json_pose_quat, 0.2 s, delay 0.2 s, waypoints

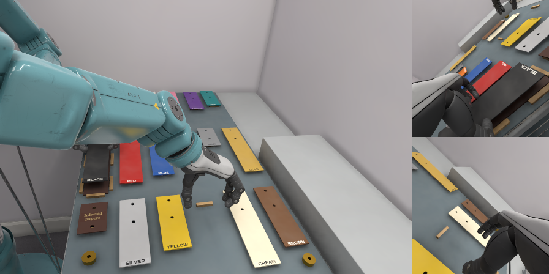R 560 -228 105, 0 0 -100, 100 0 0, 64, tips 15 7 125, 21 87 126, 4 87 125. L 334 51 45, 1 -3 -100, -100 -1 -1, 31, tips 16 -15 111, 16 -78 112, 7 -44 63. Base. Camera 413 -629 512, 26 81 -52, 97 -24 10
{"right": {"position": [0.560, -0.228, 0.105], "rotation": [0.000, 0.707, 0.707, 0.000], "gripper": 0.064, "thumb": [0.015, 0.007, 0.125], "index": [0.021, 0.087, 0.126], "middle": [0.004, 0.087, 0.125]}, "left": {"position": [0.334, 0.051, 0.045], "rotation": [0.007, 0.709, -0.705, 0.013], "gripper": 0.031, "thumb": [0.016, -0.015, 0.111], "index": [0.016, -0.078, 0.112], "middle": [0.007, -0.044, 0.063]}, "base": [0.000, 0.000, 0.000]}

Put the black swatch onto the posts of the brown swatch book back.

{"right": {"position": [0.560, -0.228, 0.104], "gripper": 0.065, "middle": [0.004, 0.086, 0.125]}, "left": {"position": [0.334, 0.051, 0.041], "rotation": [0.009, 0.711, -0.703, 0.017], "gripper": 0.016, "thumb": [0.016, -0.019, 0.110], "index": [0.016, -0.074, 0.111], "middle": [0.007, -0.045, 0.064]}, "base": [0.001, 0.000, 0.000]}
